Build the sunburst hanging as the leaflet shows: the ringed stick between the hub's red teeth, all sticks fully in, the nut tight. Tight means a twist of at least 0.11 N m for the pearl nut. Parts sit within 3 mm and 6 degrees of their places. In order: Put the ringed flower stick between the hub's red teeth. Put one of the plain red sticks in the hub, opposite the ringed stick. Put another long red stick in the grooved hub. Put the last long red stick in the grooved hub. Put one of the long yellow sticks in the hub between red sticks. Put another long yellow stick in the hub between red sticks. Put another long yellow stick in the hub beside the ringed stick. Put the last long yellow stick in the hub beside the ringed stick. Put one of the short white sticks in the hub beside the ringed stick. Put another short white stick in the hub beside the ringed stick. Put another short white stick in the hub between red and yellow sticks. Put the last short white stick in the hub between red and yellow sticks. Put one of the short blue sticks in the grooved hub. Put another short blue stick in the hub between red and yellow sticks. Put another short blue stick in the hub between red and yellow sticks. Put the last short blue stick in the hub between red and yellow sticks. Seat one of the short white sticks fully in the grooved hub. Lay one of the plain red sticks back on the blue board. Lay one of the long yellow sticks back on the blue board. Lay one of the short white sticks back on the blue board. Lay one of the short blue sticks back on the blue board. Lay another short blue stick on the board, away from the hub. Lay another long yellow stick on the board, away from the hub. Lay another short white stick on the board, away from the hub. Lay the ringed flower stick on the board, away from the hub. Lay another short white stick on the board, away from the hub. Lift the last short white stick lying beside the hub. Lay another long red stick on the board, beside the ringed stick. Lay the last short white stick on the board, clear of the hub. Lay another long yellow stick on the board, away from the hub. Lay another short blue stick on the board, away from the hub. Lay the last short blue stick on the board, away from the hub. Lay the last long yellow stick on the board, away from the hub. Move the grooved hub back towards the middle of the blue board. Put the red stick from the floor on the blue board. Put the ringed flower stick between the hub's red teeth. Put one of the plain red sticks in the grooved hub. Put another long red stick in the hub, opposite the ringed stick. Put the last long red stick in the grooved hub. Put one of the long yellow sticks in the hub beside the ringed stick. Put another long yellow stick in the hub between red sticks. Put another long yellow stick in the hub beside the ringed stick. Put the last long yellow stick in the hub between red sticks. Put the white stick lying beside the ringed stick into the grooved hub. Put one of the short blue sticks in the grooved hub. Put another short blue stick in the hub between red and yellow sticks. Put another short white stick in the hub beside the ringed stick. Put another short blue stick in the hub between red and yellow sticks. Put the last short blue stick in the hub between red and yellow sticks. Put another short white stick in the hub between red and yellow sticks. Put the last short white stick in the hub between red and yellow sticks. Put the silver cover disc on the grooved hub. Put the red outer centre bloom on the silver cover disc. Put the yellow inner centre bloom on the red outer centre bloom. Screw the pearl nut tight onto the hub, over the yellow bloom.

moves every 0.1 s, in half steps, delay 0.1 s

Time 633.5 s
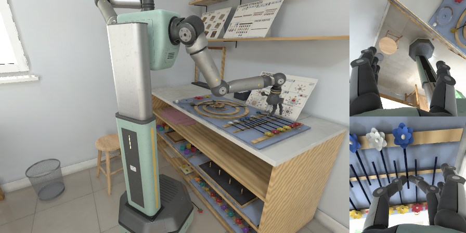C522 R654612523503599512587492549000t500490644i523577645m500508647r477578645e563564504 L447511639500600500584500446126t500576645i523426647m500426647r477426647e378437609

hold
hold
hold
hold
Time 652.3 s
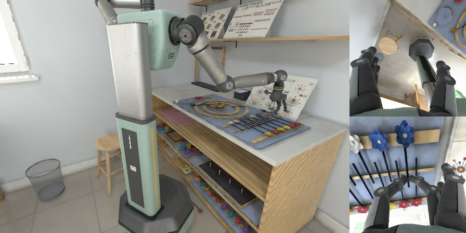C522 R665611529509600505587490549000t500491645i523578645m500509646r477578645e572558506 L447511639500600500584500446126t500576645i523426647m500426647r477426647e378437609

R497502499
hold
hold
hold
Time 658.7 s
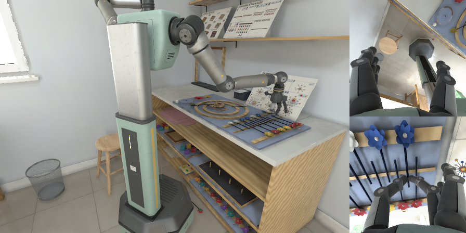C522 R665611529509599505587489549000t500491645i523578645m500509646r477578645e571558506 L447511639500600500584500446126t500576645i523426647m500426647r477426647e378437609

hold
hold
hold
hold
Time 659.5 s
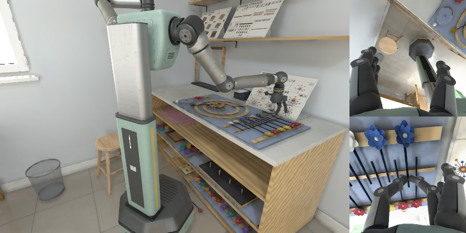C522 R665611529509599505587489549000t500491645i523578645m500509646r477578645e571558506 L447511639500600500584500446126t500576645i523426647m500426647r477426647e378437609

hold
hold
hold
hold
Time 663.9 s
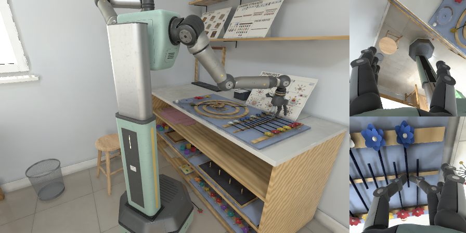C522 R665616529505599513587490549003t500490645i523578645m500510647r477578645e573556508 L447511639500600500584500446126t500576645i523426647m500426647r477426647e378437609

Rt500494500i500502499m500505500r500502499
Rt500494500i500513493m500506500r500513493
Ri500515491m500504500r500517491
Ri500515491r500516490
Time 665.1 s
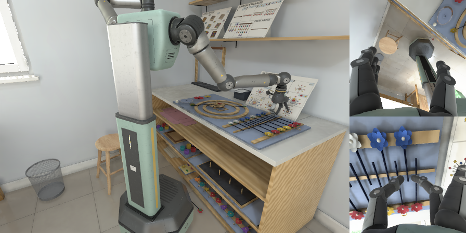C522 R664609529505599513586489550015t500483645i523601630m500515647r477599633e572557508 L447511639500600500584500446126t500576645i523426647m500426647r477426647e378437609

R461472525500490500500
R447486532498486501500
R432494542498482501500
R417496549498478501500r500502498
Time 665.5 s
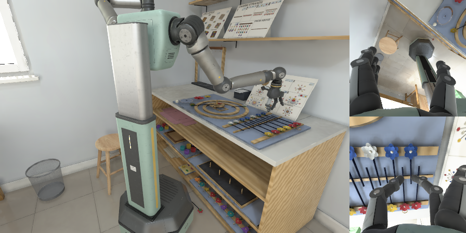C522 R655604535504599512582490557015t500483645i523602630m500515647r477598634e564563508 L447511639500600500584500446126t500576645i523426647m500426647r477426647e378437609

R408498556498474501500
R401498562498472501500
R398498564498472501500
R398498564498472501500
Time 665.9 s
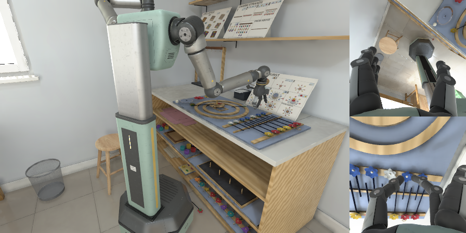C522 R631604550502599511567491574015t500483645i523602630m500515647r477596635e550569509 L447511639500600500584500446126t500576645i523426647m500426647r477426647e378437609

R396500564497472499500
R396500564497472499500e455514491
R396498564498472501500
R398498564498472501500
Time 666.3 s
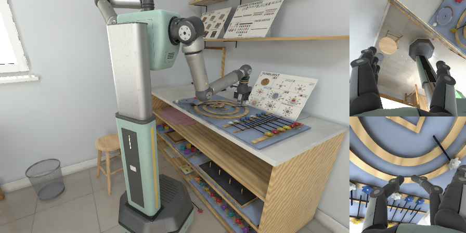C522 R608604565501600508549492587015t500483645i523602630m500515647r477596635e539573507 L446511639500600500584500446126t500576645i523426647m500426647r477426647e378437609

R398500564498472501500
R398498564500472500500
R398498564500472500500
R396498564499472498500
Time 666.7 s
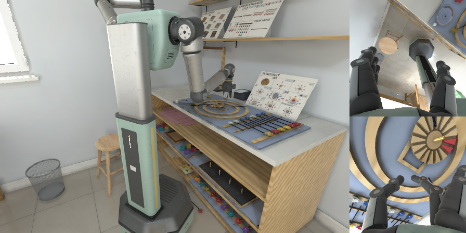C522 R588604577500600507532493594015t500483645i523602630m500515647r477596635e532574507 L446511639500600500584500446126t500576645i523426647m500426647r477426647e378437609

R400498563499472498500
R405498560500474500500
R415504553500476500500
R426512545500480500500
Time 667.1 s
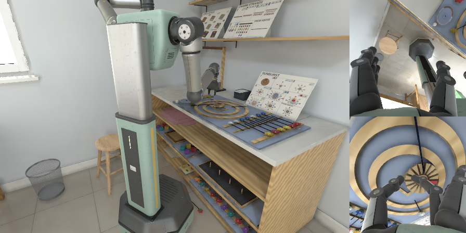C522 R567604591501600506512494599015t500483645i523602630m500515647r477596635e528574510 L446511639500600500584500446126t500576645i523426647m500426647r477426647e378437609

R440522535500484500500
R453528526501486502500
R468526516501490502500
R482520509
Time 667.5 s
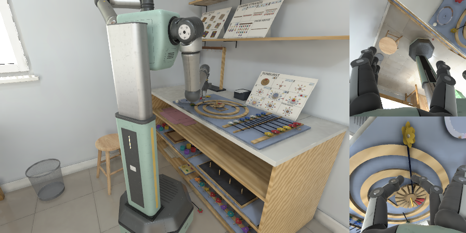C522 R554609599500600505500495600015t500483645i523602630m500515647r477596635e526574512 L446511639500600500584500446126t500576645i523426647m500426647r477426647e378437609

R493512504500498500500
R497506499
hold
hold
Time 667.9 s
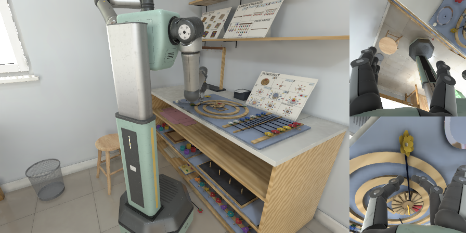C522 R553612600500600505498495600015t500483645i523602630m500515647r477596635e526573512 L446511639500600500584500446126t500576645i523426647m500426647r477426647e378437609

hold
hold
R501498497
R503498496
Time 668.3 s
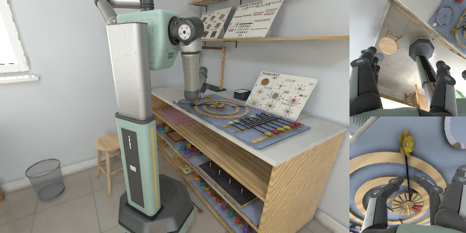C522 R553612600500600505498495600015t500483645i523602630m500515647r477596635e526573512 L446511639500600500584500446126t500576645i523426647m500426647r477426647e378437609

hold
hold
hold
hold
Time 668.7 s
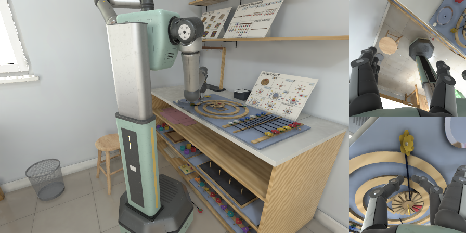C522 R553612600500600505498495600015t500483645i523602630m500515647r477596635e526573512 L446511639500600500584500446126t500576645i523426647m500426647r477426647e378437609

hold
hold
hold
hold
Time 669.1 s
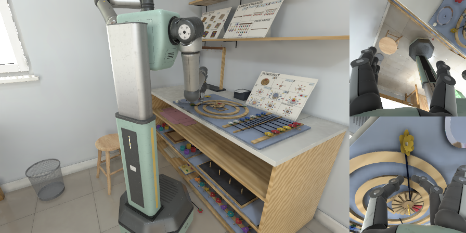C522 R553612600500600505498495600015t500483645i523602630m500515647r477596635e526574512 L446511639500600500584500446126t500576645i523426647m500426647r477426647e378437609

hold
hold
hold
hold
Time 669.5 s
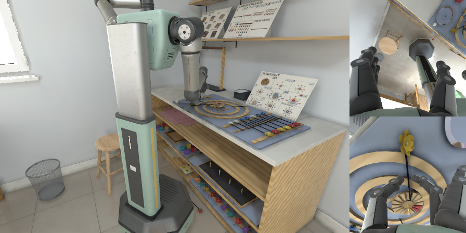C522 R553612600500600505498495600015t500483645i523602630m500515647r477596635e526574512 L446511639500600500584500446126t500576645i523426647m500426647r477426647e378437609

hold
hold
hold
hold
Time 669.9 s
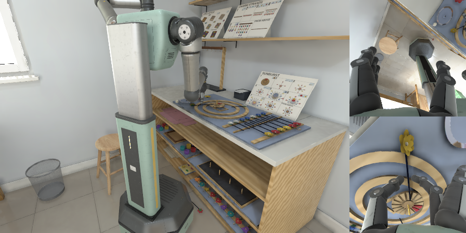C522 R553612600500600505498495600015t500483645i523602630m500515647r477596635e526573512 L446511639500600500584500446126t500576645i523426647m500426647r477426647e378437609

hold
hold
hold
R499508498
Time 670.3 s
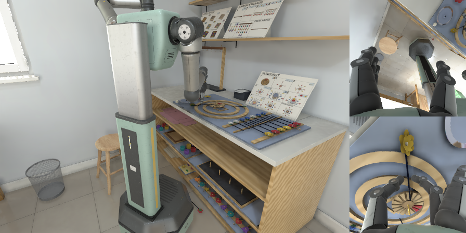C522 R553612600500600505498495600015t500483645i523602630m500515647r477596635e526573512 L446511639500600500584500446126t500576645i523426647m500426647r477426647e378437609

R497518499
R499522498
R498522496
R501516497
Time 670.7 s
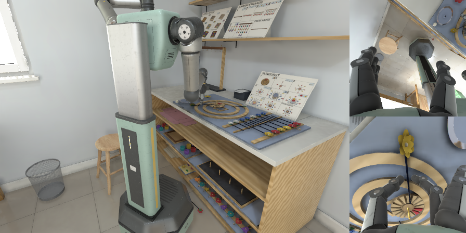C522 R552616600500600505498495600015t500483645i523602630m500515647r477596635e525574512 L446511639500600500584500446126t500576645i523426647m500426647r477426647e378437609

R501510497
R501506497
hold
hold
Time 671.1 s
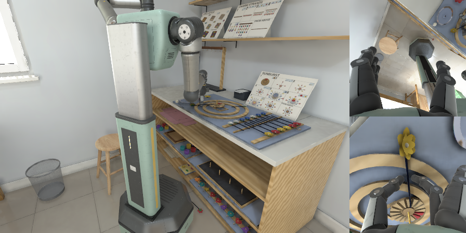C522 R552618600500600505498495600015t500483645i523602630m500515647r477596635e525574511 L446511639500600500584500446126t500576645i523426647m500426647r477426647e378437609

hold
hold
Rt500501500m500499500r500507494
Rt500504500m500496500
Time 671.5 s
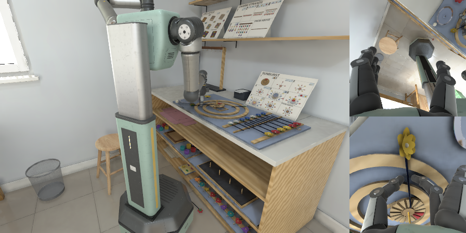C522 R552618600500600505498495600015t500483645i523602630m500515647r477596635e525574511 L446511639500600500584500446126t500576645i523426647m500426647r477426647e378437609

Rt500506500m500495500
Rm500495500
Rt500506500m500495500
Rt500506500m500495500
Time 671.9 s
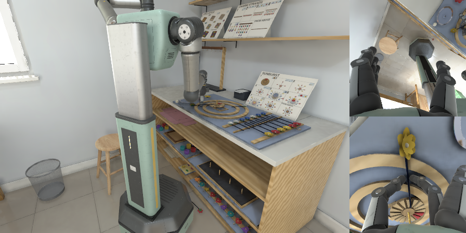C522 R552618600500600505498495600004t500488645i523602630m500510647r477601631e525574511 L446511639500600500584500446126t500576645i523426647m500426647r477426647e378437609

Rt500506500m500494500
Rt500502499m500496498r500501499
Rt500505497i500499501m500491495r500499501
Rt500506496i500494505m500489494r500495504
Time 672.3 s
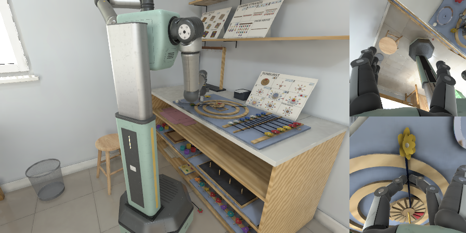C522 R552618600500600505498495600001t500490646i523602630m500509648r477601631e525574511 L446511639500600500584500446126t500576645i523426647m500426647r477426647e378437609

Rt500508497i500492507m500488495r500492506
Ri500492506r500493506
Rt500507497i500493505r500493505
Ri500495503r500493504
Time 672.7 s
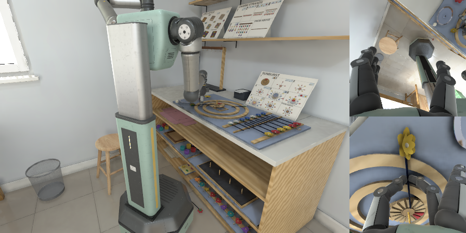C522 R552618600500600505498495600000t500491645i523592638m500508647r477594637e525574511 L446511639500600500584500446126t500576645i523426647m500426647r477426647e378437609

Ri500499501r500494504
Rr500494504
Rr500493504
Ri500502499r500496502
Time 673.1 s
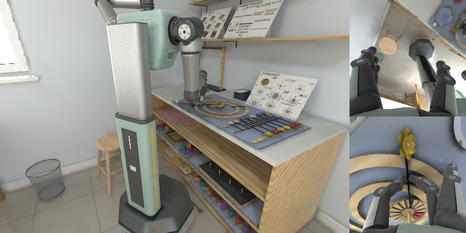C522 R552618600500600505498495600000t500491645i523588641m500508647r477587641e525574511 L446511639500600500584500446126t500576645i523426647m500426647r477426647e378437609

hold
Rr500498501
hold
hold
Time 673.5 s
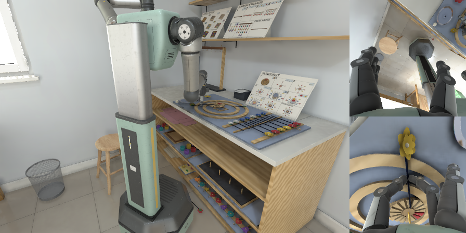C522 R552618600500600505498495600000t500491645i523589640m500508647r477582644e525574511 L446511639500600500584500446126t500576645i523426647m500426647r477426647e378437609

hold
hold
hold
R501496497 L500496496
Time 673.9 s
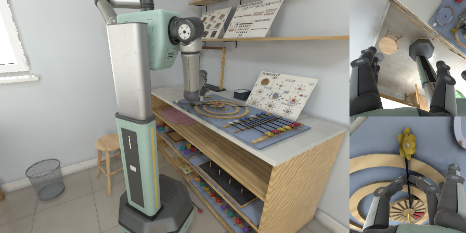C522 R552618600500600505498495600000t500491645i523589640m500508647r477581644e525574511 L446511639500600500584500446126t500576645i523426647m500426647r477426647e378437609

R501484497e501486502 L500484496e504486503
R501468497e501468502 L501466497e504468503
R501454497e501458502 L503454496e504456503
R501452497e502458504 L502450495e504456500
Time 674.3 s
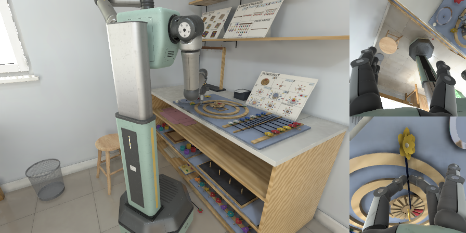C522 R552613600500600505498495600000t500491645i523589640m500508647r477581644e525568511 L446506639500600500584500446126t500576645i523426647m500426647r477426647e378431609

R501454497e502460504 L500452496e504458500
R499464498e501460502 L501464497e502462504
R499480498e500468500 L501480497e503474505
hold
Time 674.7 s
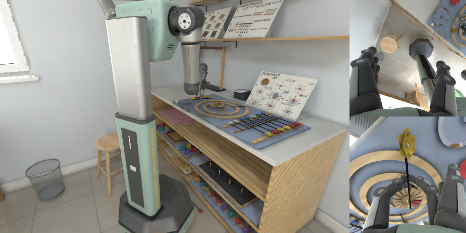C522 R552604600500600505498495600000t500491645i523589640m500508647r477581644e525560511 L446497639500600500584500446126t500576645i523426647m500426647r477426647e378423609

hold
hold
hold
hold
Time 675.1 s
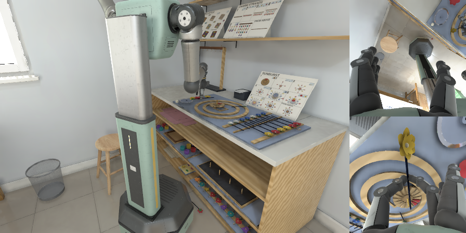C522 R552605600500600505498495600000t500491645i523589640m500508647r477581644e525560511 L446497639500600500584500446126t500576645i523426647m500426647r477426647e378423609

hold
R501498497
hold
hold
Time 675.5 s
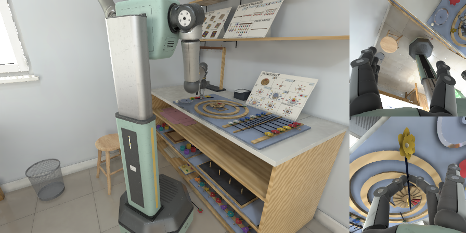C522 R552605600500600505498495600000t500491645i523589640m500508647r477581644e525560511 L446497639500600500584500446126t500576645i523426647m500426647r477426647e378423609

hold
hold
hold
hold
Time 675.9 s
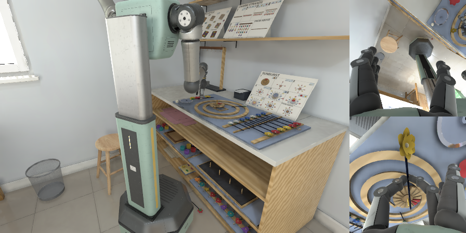C522 R552605600500600505498495600000t500491645i523589640m500508647r477581644e525560511 L446497639500600500584500446126t500576645i523426647m500426647r477426647e378423609

hold
hold
hold
hold
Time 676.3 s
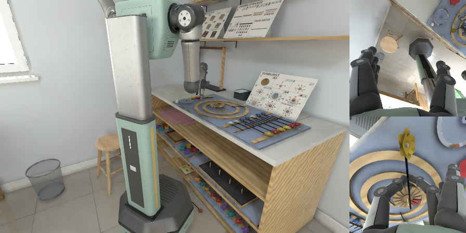C522 R552605600500600505498495600000t500491645i523589640m500508647r477581644e525560511 L446497639500600500584500446126t500576645i523426647m500426647r477426647e378423609

hold
R504498494500504500500
R505496488501510502500
R509496478503518501500
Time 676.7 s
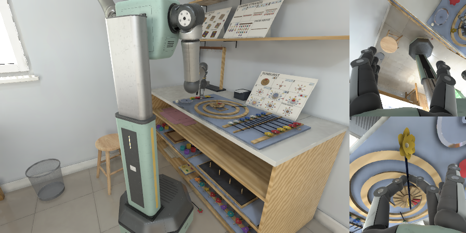C522 R553604599500600505502495600000t500491645i523589640m500508647r477581644e525560511 L446497639500600500584500446126t500576645i523426647m500426647r477426647e378423609

R513496469502526499500
R519498459500538500500
R525498451501548502500
R530500440502558499500
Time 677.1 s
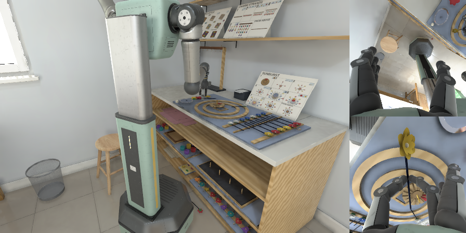C522 R556604593501600506524494597000t500491645i523589640m500508647r477581644e525562504 L446497639500600500584500446126t500576645i523426647m500426647r477426647e378423609

R532500430502566499500
R536500421502576499500
R541498414502584499500
R542498411504586498500
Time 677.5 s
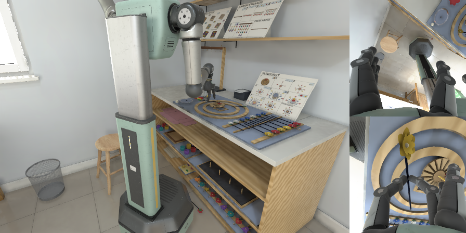C522 R565604575505600507576492564000t500491645i523589640m500508647r477581644e528562489 L446497639500600500584500446126t500576645i523426647m500426647r477426647e378423609

R543500408501588497500
R543500408501590497500
R544500410500590496500
R544500410500590496500
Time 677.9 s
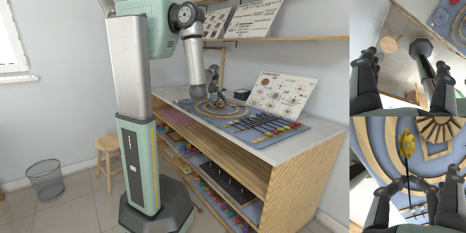C522 R573604558510599504599490510000t500491645i523589640m500508647r477581644e533560474 L446497639500600500584500446126t500576645i523426647m500426647r477426647e378423610

R544500410498590496500
R542500411498588496500
R544500410498588496500
R542500411498588496500
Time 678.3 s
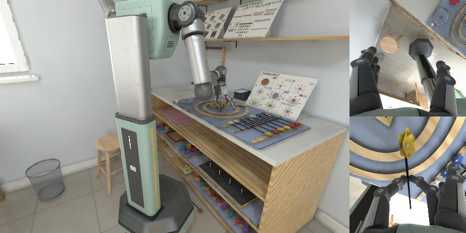C522 R583604538512599496583488445000t500491645i523589640m500508647r477581644e537556463 L447497639500600500584500446126t500576645i523426647m500426647r477426647e378423610

R542500411496590497500e532480466
R543500413496588497500
R547498411494590496500
R544500410495590498500
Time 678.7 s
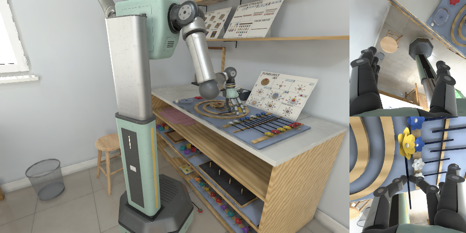C522 R594604516507599486521485403000t500491645i523589640m500508647r477581644e542552456 L447497639500600500584500446126t500576645i523426647m500426647r477426647e378423610

R544500410495590498500e509490486
R543498413495586498500e492502497
R542498416496582500500e472514515
R537500423496576500500e465522529
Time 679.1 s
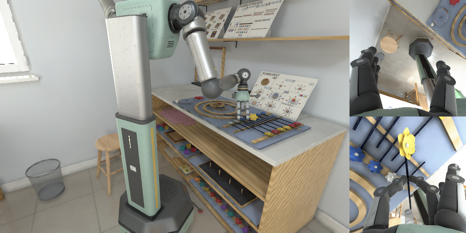C522 R602604500498598482464483408000t500491645i523589640m500508647r477581644e540553456 L447497639500600500584500446126t500576645i523426647m500426647r477426647e378423610

R532504432496568500500e475520535
R526514442496556500500e494512528
R522522451496546502500
R517514462498536501500
